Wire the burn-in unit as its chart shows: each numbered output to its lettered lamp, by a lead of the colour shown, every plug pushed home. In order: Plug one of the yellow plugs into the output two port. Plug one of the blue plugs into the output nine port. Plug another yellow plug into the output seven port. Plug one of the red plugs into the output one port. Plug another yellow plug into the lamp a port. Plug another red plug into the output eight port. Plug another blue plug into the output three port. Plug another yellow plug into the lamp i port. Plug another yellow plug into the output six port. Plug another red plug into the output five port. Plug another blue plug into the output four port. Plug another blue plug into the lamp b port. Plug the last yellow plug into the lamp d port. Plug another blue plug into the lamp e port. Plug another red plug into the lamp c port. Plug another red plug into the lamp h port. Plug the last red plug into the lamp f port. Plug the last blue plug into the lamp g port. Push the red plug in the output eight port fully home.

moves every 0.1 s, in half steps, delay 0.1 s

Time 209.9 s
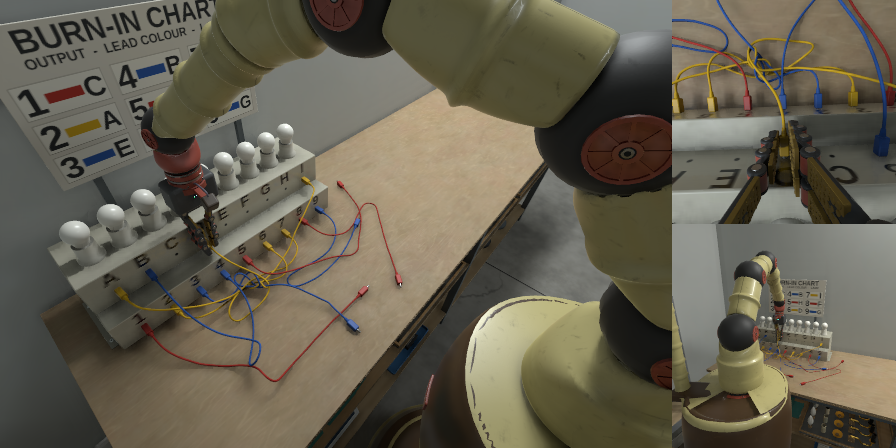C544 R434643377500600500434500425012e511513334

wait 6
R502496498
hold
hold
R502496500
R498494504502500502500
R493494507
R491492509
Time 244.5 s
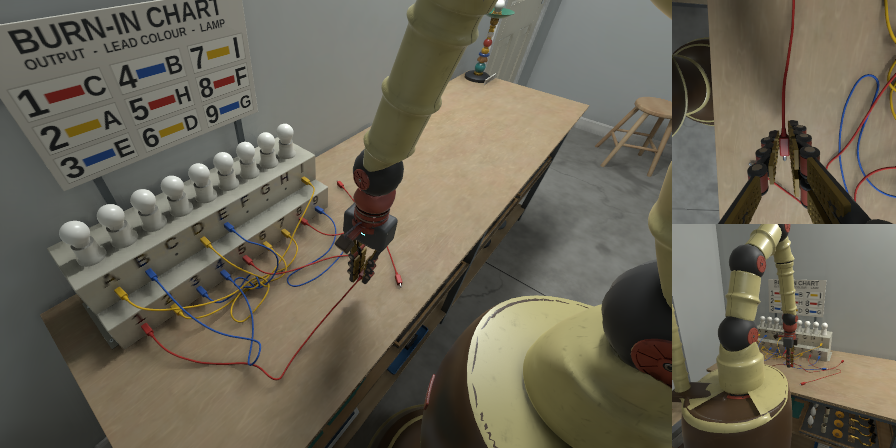C544 R520647363499600501417499556012e547483335

R397436489498444498500
R374468490498440500500
R365490487498436500500
R365494487500434502500
R367496485500432502500
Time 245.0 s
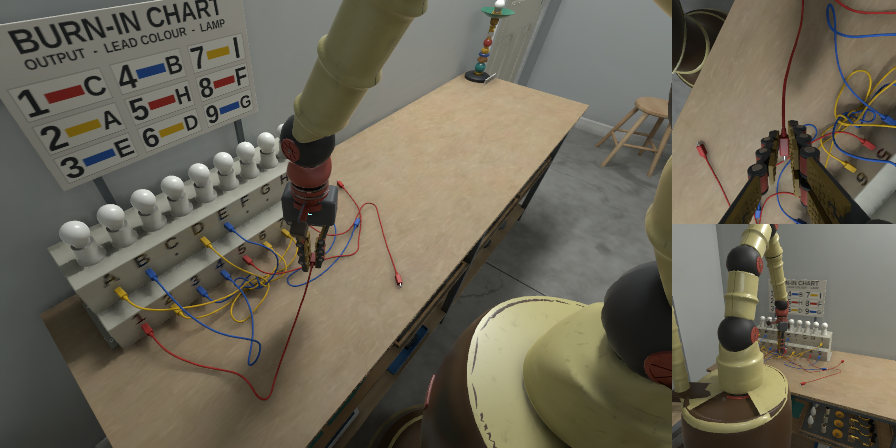C544 R490636360501600500400501505012e541480325

R367496485500434502500
R365496487500436502500
R364496489498438504500
R366500491498440502500
R368504495500446502500
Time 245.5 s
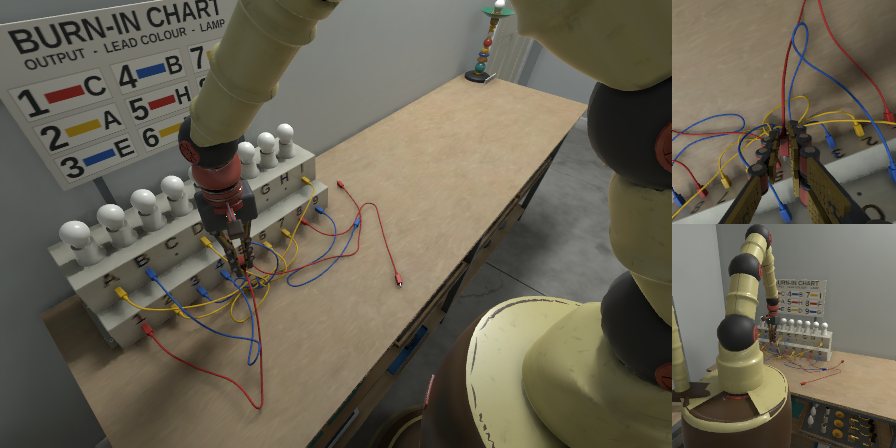C544 R455636357501600499414501450012e523490324

R377514508500454502500
R394522521500464504500
R423526528500478504500
R453522528
R480512518
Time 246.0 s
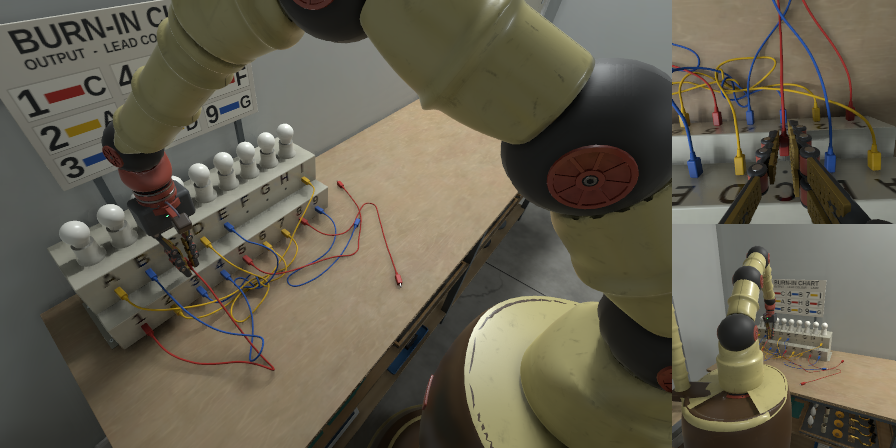C544 R427641361502600499434500425012e506507327

hold
hold
hold
hold
hold
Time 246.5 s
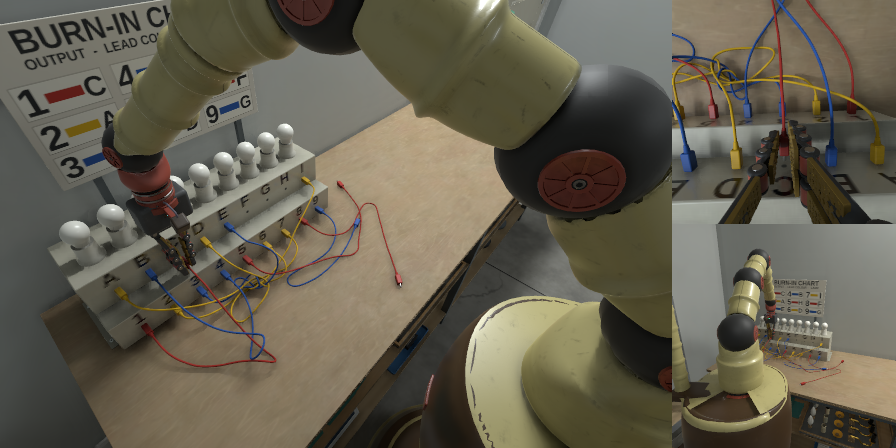C544 R426642363500600500434500425012e504510328

R502498502
R504498502
hold
hold
R502496502
hold
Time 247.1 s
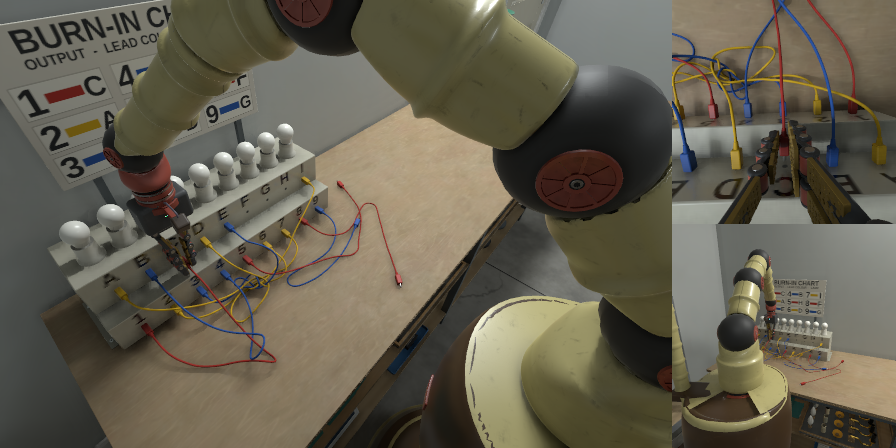C544 R426643363500600499434500425012e504510328

R500496502
R498496506500498500500
R495496508
R495496510
R495496508
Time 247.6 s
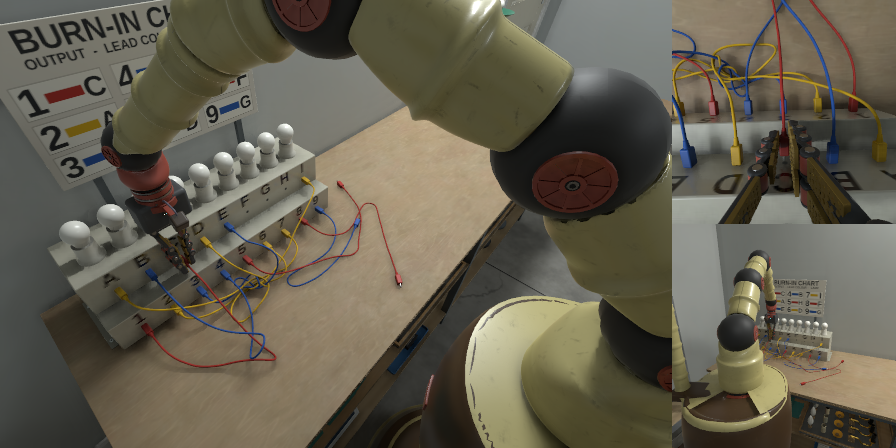C544 R425643364501600499435500424012e504512328

R493496509502500502500
R491494511
R491494511502500504500
R489494513504500504500
R487492515
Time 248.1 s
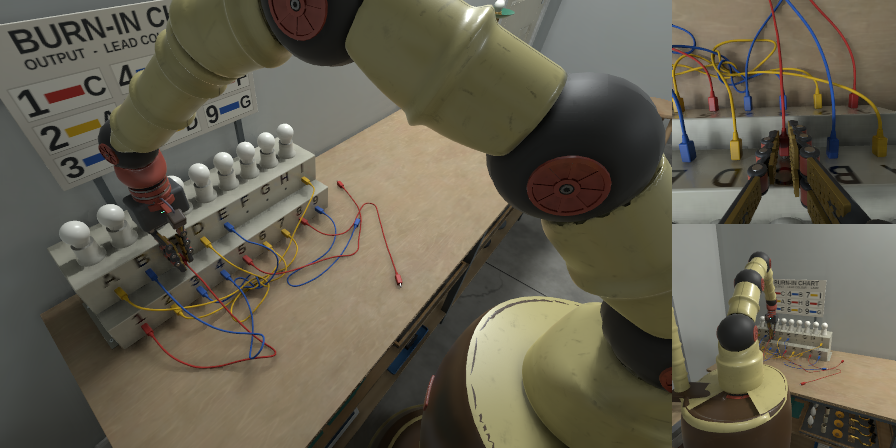C544 R424643365501600499435500424012e503513329

R485492517
R489492513
hold
hold
R498496504502502504500
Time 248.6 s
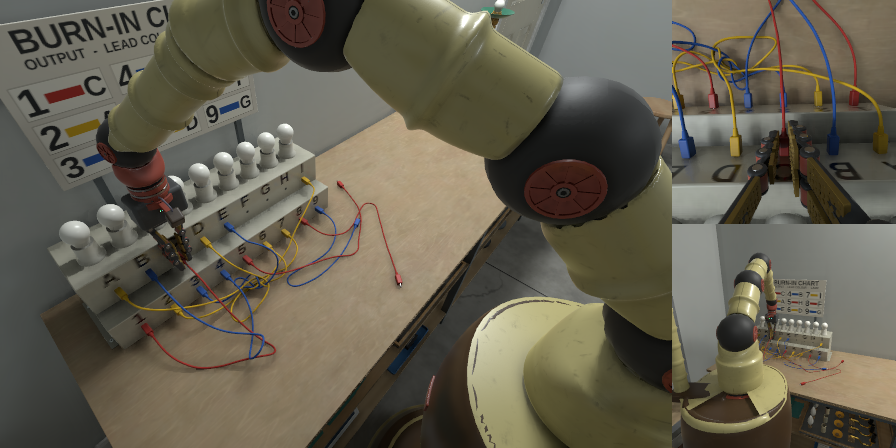C544 R423643366501600500435500424012e502515330

R506498499500502502500
R506498497
R506498497500500500500
hold
hold
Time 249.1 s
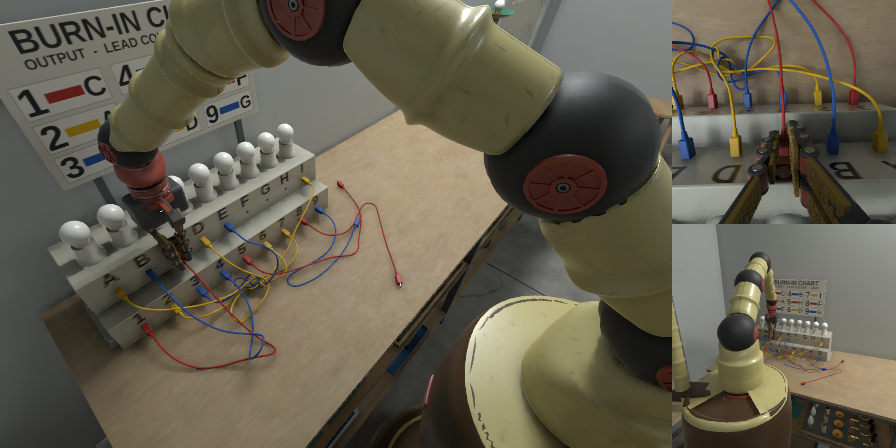C544 R423643366500600500435500424012e503513329

R506498499500500500513
hold
hold
hold
hold
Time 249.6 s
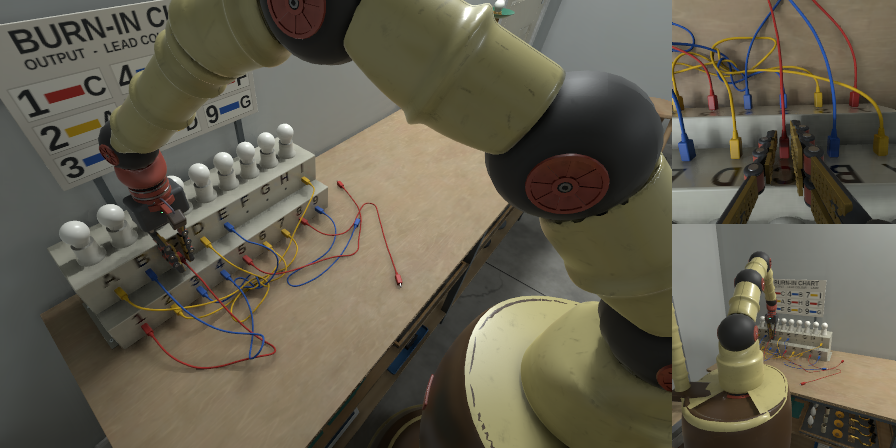C544 R423643365500600500435500424021e503513329

R502496500
R504490498
R508476497
R513458491
R519442486
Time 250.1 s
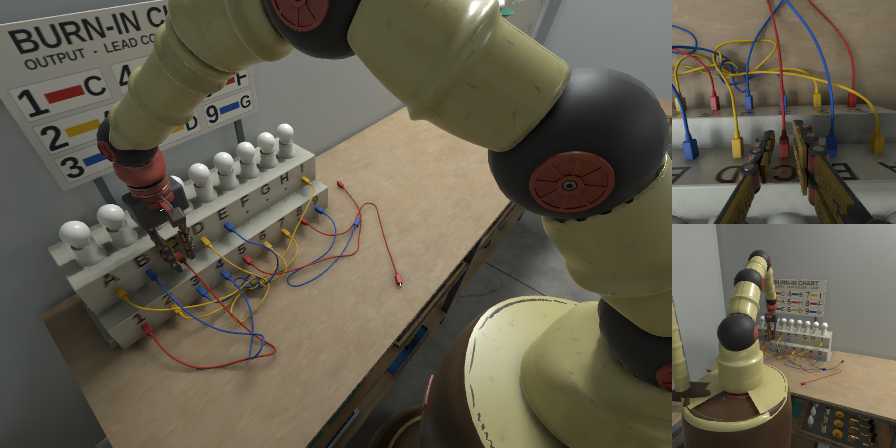C544 R424640365500600500435500424025e504511328

R545448472498502500519
R578466456
R604486475500504500500
R610496525500506500500
R606502573498506498500
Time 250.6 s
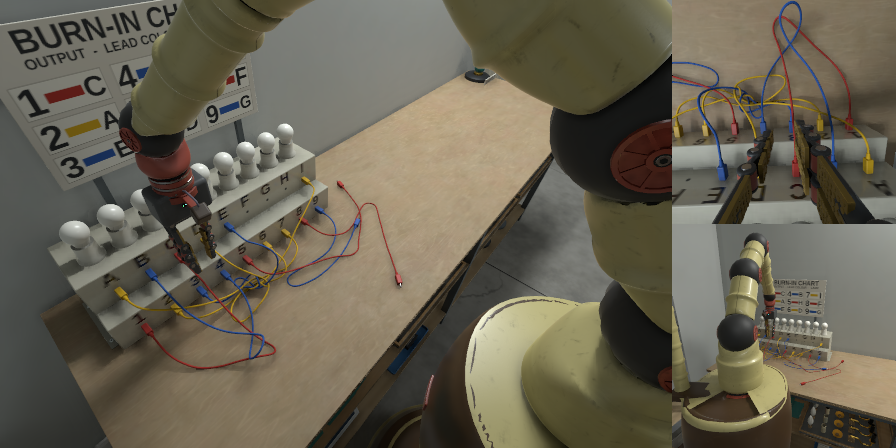C544 R441631358499600500433500426032e515496323

R598506599498506498500
R592504604500508498500
R592502602502508498500
R592500602502508498500
R592500602500508498500
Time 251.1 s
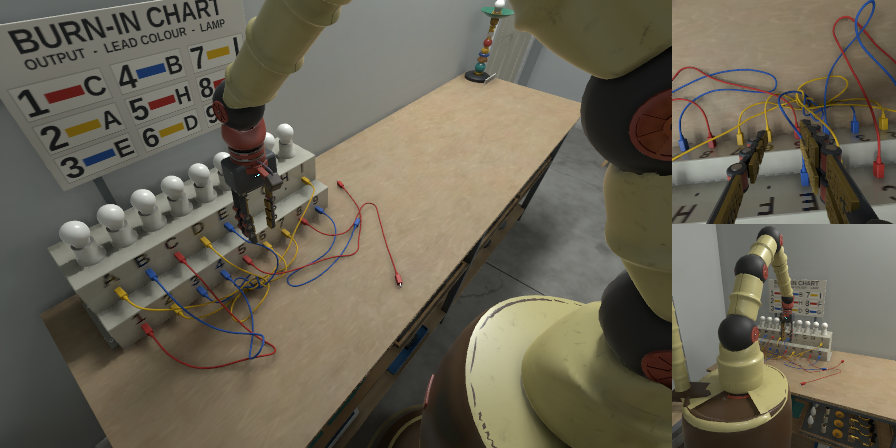C544 R466633383500600499428499430044e528492335

R590500604500508500500
R590502604502508500500
R590504602502508498500
R590502602502508498500
R590502602502508498500
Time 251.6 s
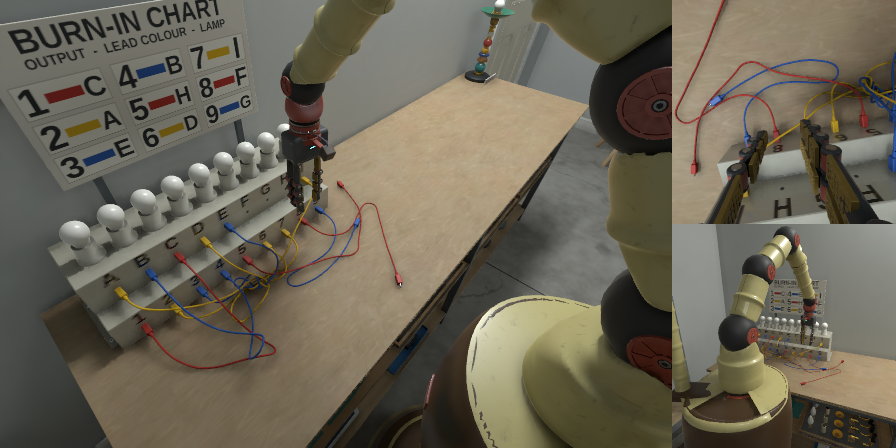C544 R490634410499600499424499436044e539493349

R590500600502508498500
R590500600502508498500
R590500602504508500500
R586502603504508500500
R575500609502508498500
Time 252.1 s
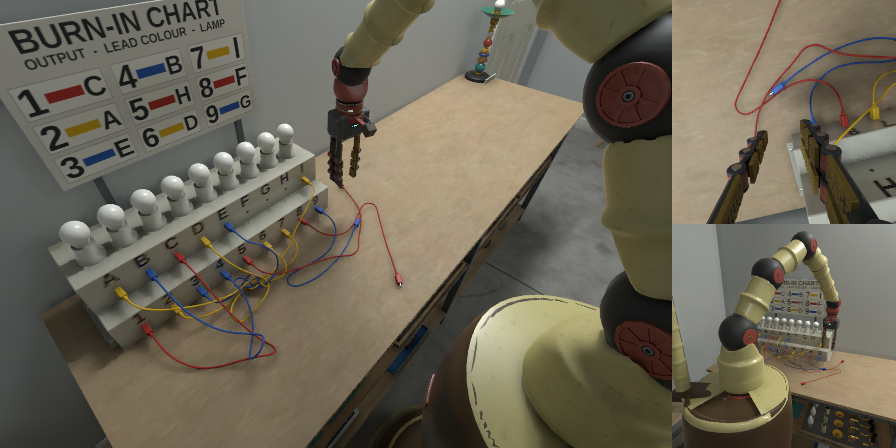C544 R514635437499600499419499441044e551498363

R539500612502506498500
R487502611502506498500
R448522596502506498500
R438558569502506498500
R453580538504504500500
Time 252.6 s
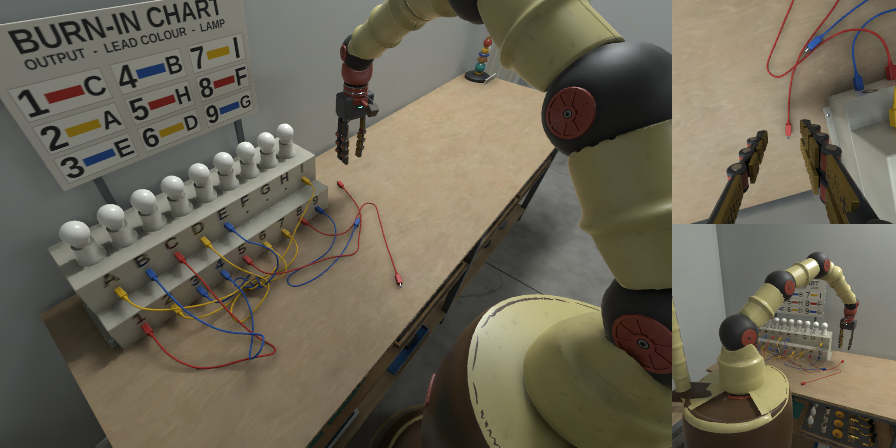C544 R515640465500600499416499446044e552516379

R477578514
R494550501504502502500
R500522496
hold
hold
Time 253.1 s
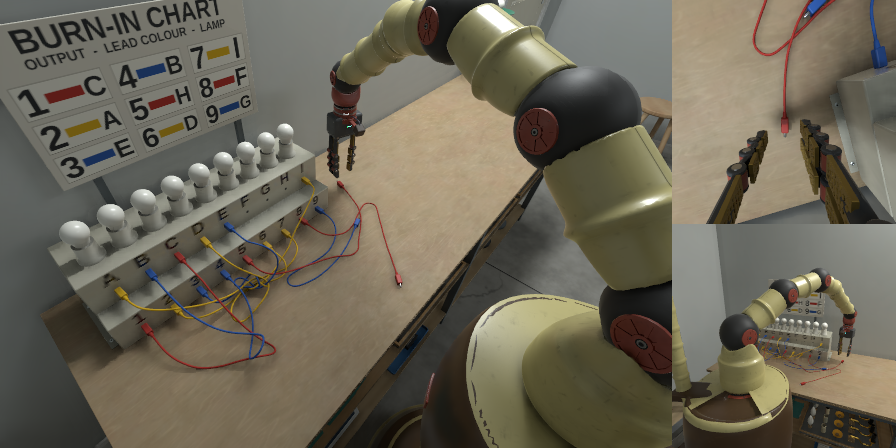C544 R510654469500600500415500448044e548531385

hold
hold
R499496494
hold
hold
hold
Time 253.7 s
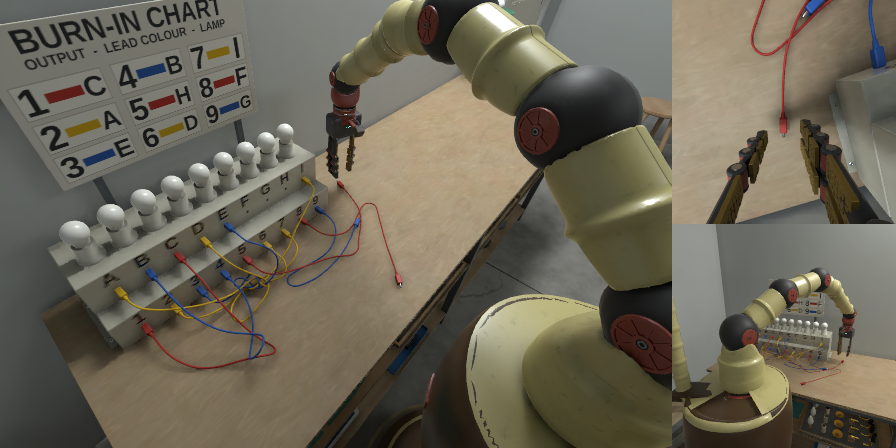C544 R510654468500600500415500448044e547531384

R505512492500502500478
R507532489
R509548487500502500500
R505550492502504500500
R504544494
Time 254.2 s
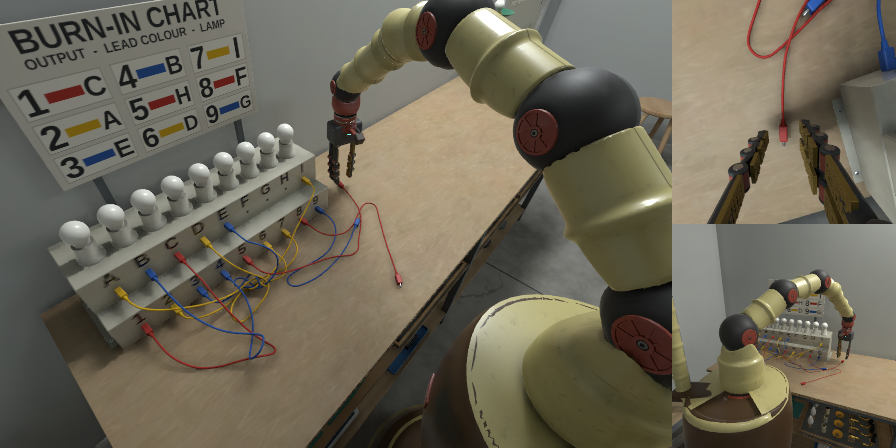C544 R511661467500600500414500449039e547534385

R502532496500500500500
R500514498
hold
hold
R502496496502500500478
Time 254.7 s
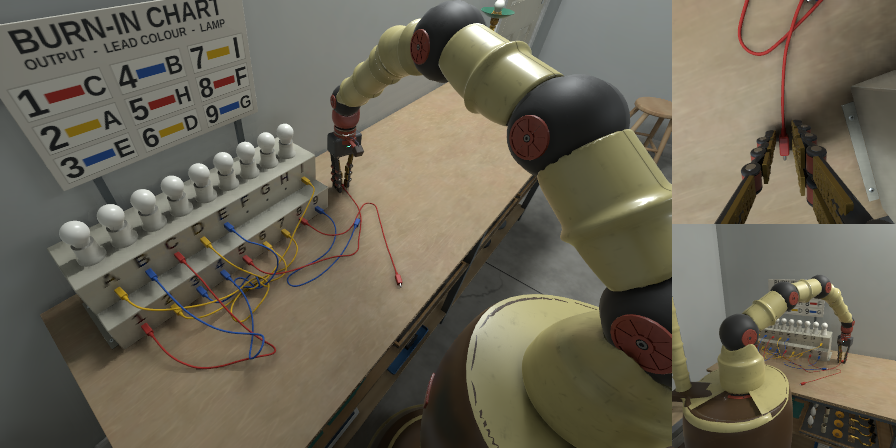C544 R511669467500600500413500450022e547539387

hold
R500496498500500500500
R500496498
hold
hold
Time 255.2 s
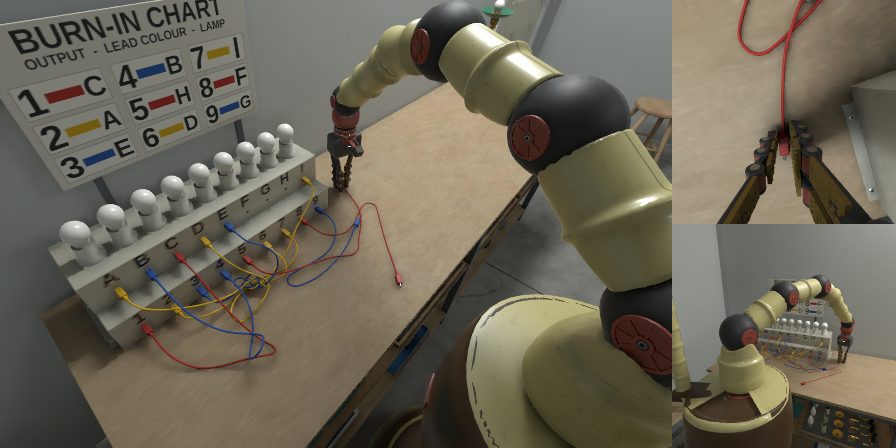C544 R511669467500600500413500450013e546538387

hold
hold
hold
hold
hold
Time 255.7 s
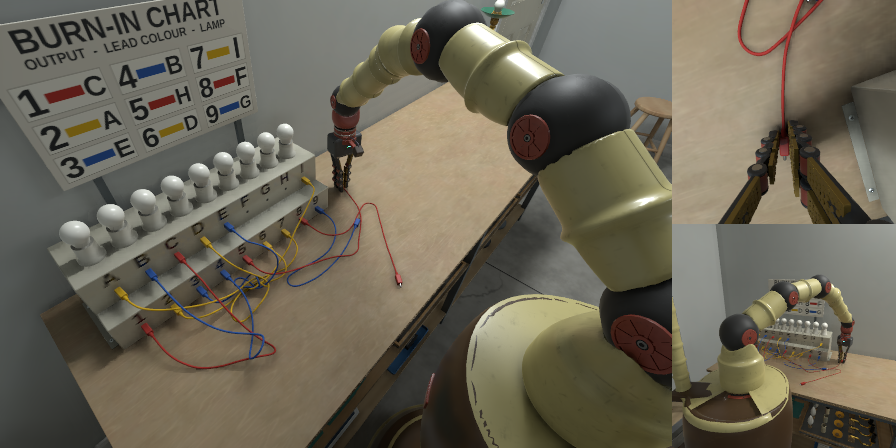C544 R511669467500600500413500450012e547538387

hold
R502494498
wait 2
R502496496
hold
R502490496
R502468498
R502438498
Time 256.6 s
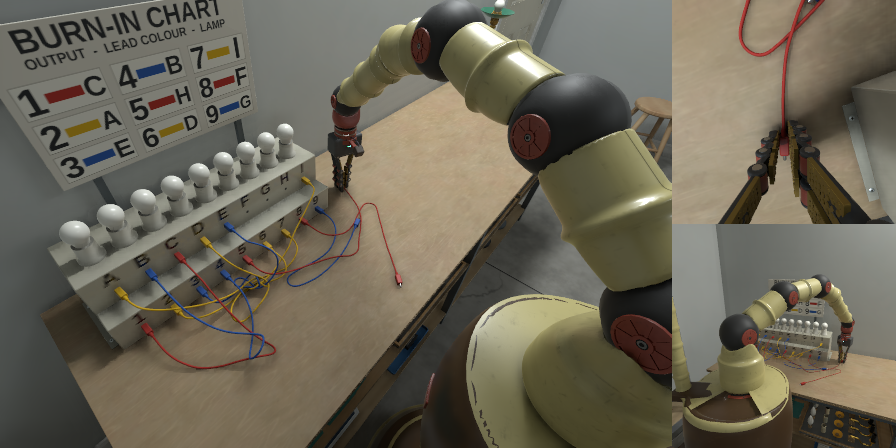C544 R511668466500600500413500450012e547538386

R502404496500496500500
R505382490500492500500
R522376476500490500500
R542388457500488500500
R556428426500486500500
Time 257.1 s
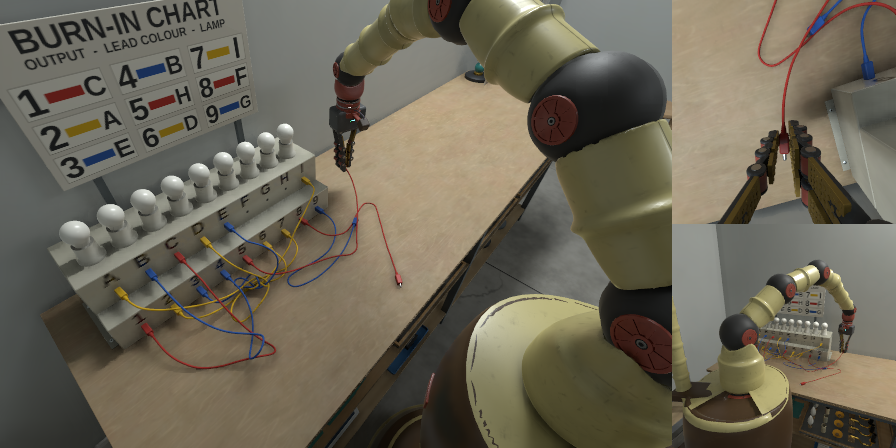C544 R513645465500600501416500446013e550520380

R551470400498486500500
R506496384498486500500
R456496384498484498500
R421498387498484498500
R409498394498484500500
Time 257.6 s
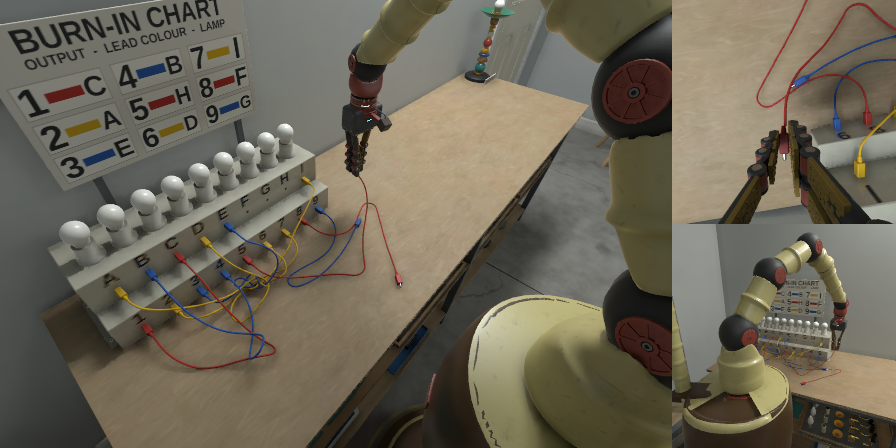C544 R518636440499600502424500435012e554499364

R404498402500486502500
R401498415500488502500
R396510451500488502500
R399524490498490502500
R422530516
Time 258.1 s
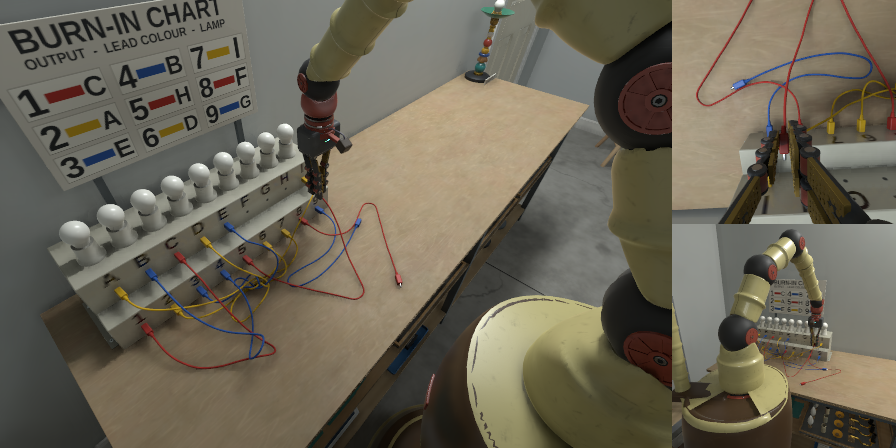C544 R492636418499600502432501426012e541497354

R452524524
R481512514
R496500504
hold
hold
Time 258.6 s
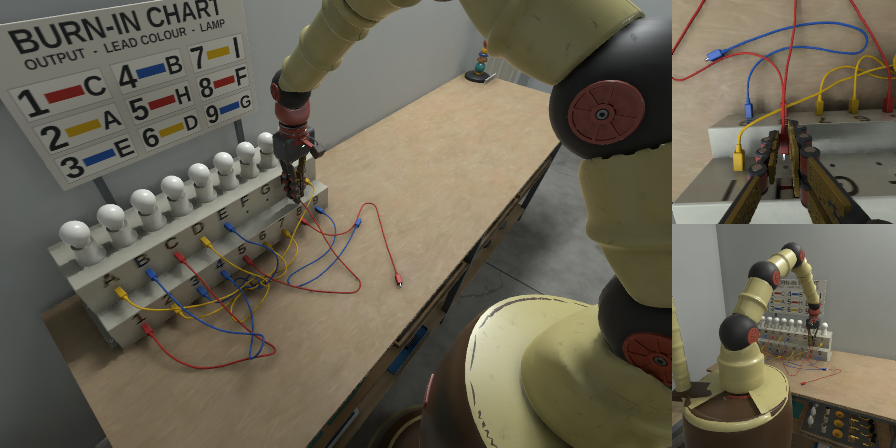C544 R480642422498600501434500425012e534506357

hold
hold
hold
R502496500
hold
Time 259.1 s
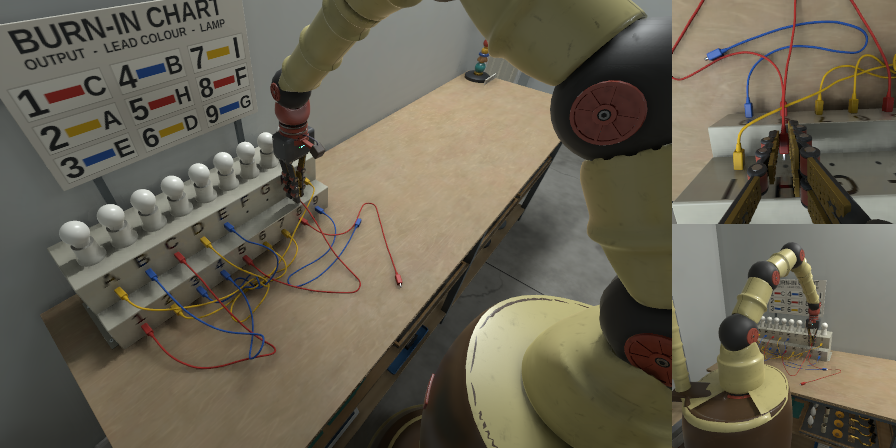C544 R480642422498600501434500425012e533506358

hold
hold
R496498500498500498500
R492500501496500496500
R490502503
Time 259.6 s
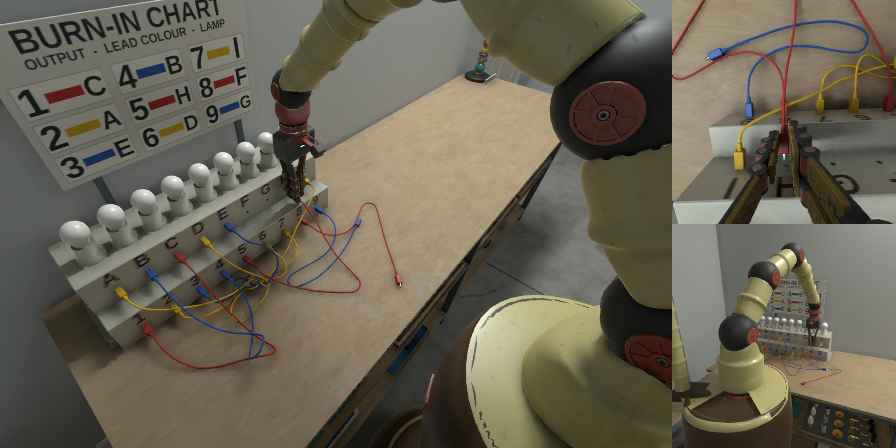C544 R480642423499600501434500425012e533506358

R492502503
R496498502
R496496502
R496494504
R496496504
